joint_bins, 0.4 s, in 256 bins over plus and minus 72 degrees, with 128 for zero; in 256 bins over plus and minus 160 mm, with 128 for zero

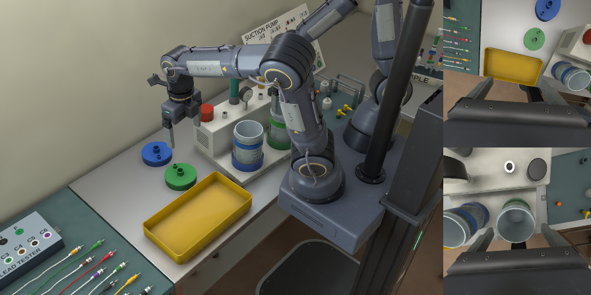R joints -36 27 -9 120 -20 45 49, 343 -70 193, 0 0 -100, -10 -99 0, 103. L joints 37 4 22 102 -22 71 0, 369 370 308, -1 -1 -100, 14 -99 0, 103. Torso joints 580. Base. Camera -383 999 1121, 52 -54 -66, -72 -70 0

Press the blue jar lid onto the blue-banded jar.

137 109 124 130 127 141 113 240 123 154 135 119 112 120 144 90 128 128 128 128
